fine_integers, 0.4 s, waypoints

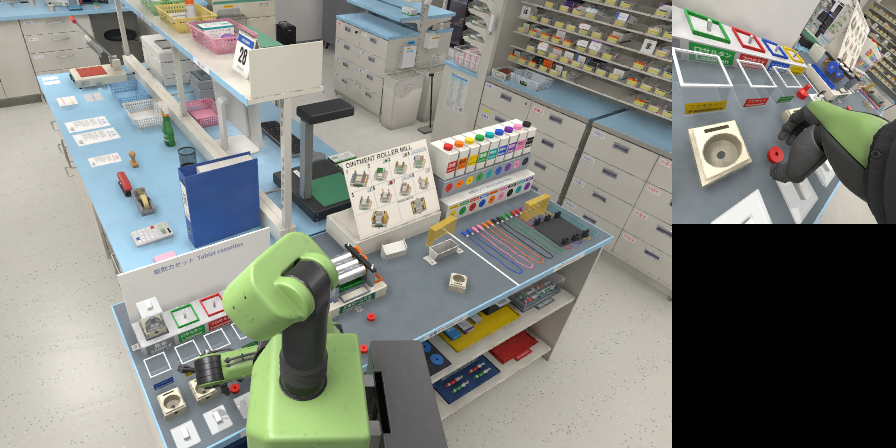R 239 -414 42, 0 -1 -100, -39 -92 1, 41, tips 15 19 124, 24 75 125, 6 75 125, -10 40 66. Base. Camera 57 436 1209, -7 -81 -58, -100 5 5
23867,-41356,4244,30643,-6255,14,4140,1510,1875,12437,2379,7505,12528,624,7523,12510,-977,3976,6643,0,0,0

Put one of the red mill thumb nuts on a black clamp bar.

23595,-41754,1688,30877,-6082,-20,4154,1522,1847,12441,2377,7519,12529,621,7484,12526,-979,3976,6653,-1,0,2
